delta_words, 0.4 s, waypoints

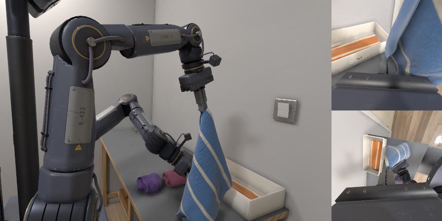R 126 75 623, 31 94 15, -70 33 -63, 2. L 160 341 655, 83 54 -13, -16 0 -99, 2. Base. Camera 1231, 1 14 99, 100 -4 0

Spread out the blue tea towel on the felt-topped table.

R right 5 up 5 away 2 ccw 1 close 1 L left 16 up 20 away 32 tipaway 1 cw 4 tipleft 3 close 2 B500500500
